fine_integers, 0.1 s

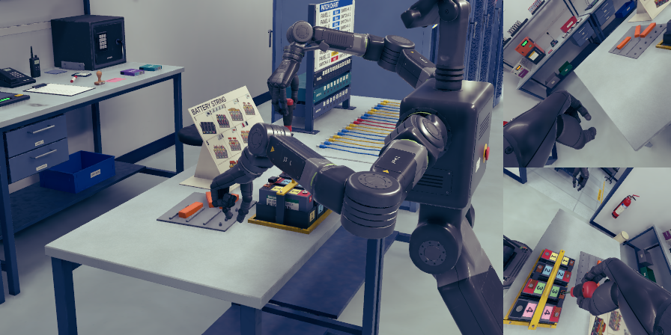R 493 -227 309, -7 -16 -98, 26 95 -18, 26, tips 16 29 126, 22 70 129, 2 69 130, -11 42 63, -21 38 58. L 366 371 201, 0 0 -100, -99 17 0, 6, tips 16 -32 124, 16 -62 126, 6 -43 74, -10 -40 66, -22 -39 59. Base. Camera -306 1658 792, 42 -85 -31, -90 -44 0
49261,-22673,30873,-4191,-30539,2684,2607,1587,2870,12551,2232,7032,12855,182,6922,12971,-1055,4237,6323,-2126,3842,5781,36629,37130,20089,20264,-23951,4,600,1552,-3189,12395,1588,-6249,12572,620,-4329,7388,-983,-4038,6564,-2157,-3926,5949,0,0,0

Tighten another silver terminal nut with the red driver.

49229,-22677,30796,-8211,-29479,2557,1116,1625,4376,12164,2139,6281,12739,313,6059,12704,-1068,4255,6321,-2084,3834,5774,36636,37126,20092,20265,-23953,17,620,1537,-3173,12397,1579,-6238,12567,612,-4333,7403,-984,-4035,6559,-2111,-3939,5877,8,11,-2
